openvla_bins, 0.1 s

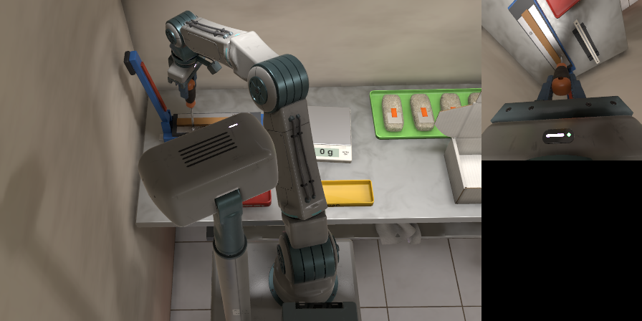R -140 -191 1560, -3 52 85, -46 75 -47, 31. Base. Camera 2315, -3 -54 -84

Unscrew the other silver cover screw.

129 128 128 129 150 163 50 128 128 128
